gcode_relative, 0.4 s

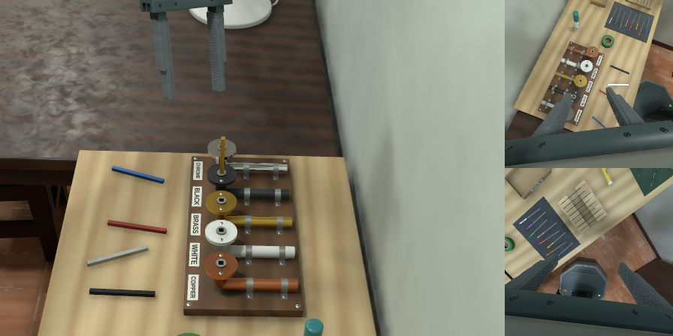R 602 22 249, 0 0 -100, 0 -100 0, 128. L 327 595 255, 37 -22 -90, -28 -95 12, 73. Camera 1007 -48 922, -49 57 -66, 72 69 6

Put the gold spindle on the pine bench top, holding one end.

T1 G91 G1 X0.2 Y0.2 Z0.1
T2 G91 G1 X-4.2 Y36.5 Z-40.0 A-4.7 B-13.7 C-7.7 S46.0
